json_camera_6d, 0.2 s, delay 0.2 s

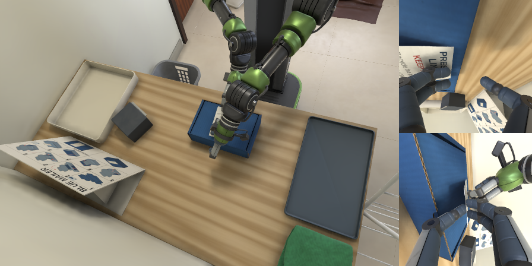R 101 -87 880, -29 96 1, -30 -8 -95, 0, tips 0 -5 143, 12 8 143, -12 8 143. L 47 35 859, -26 35 90, -26 87 -42, 48, tips 0 33 130, 12 -32 130, -12 -32 131. Base. Camera 884, -19 -39 -90
{"right": {"position": [0.101, -0.087, 0.880], "rotation": [0.909, 0.279, -0.309, -0.298, -0.081, -0.951], "gripper": 0.000, "thumb": [0.000, -0.005, 0.143], "index": [0.012, 0.008, 0.143], "middle": [-0.012, 0.008, 0.143]}, "left": {"position": [0.047, 0.035, 0.859], "rotation": [0.932, 0.337, 0.135, -0.255, 0.873, -0.416], "gripper": 0.048, "thumb": [0.000, 0.033, 0.130], "index": [0.012, -0.032, 0.130], "middle": [-0.012, -0.032, 0.131]}, "base": [0.000, 0.000, 0.000]}

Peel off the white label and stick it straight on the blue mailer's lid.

{"right": {"position": [0.101, -0.087, 0.880], "rotation": [0.909, 0.279, -0.309, -0.299, -0.081, -0.951], "gripper": 0.000, "thumb": [0.000, 0.005, 0.137], "index": [0.012, 0.003, 0.140], "middle": [-0.012, 0.002, 0.140]}, "left": {"position": [0.049, 0.037, 0.867], "rotation": [0.932, 0.337, 0.135, -0.255, 0.873, -0.417], "gripper": 0.049, "thumb": [0.000, 0.033, 0.130], "index": [0.012, -0.032, 0.131], "middle": [-0.012, -0.033, 0.130]}, "base": [0.000, 0.000, 0.000]}
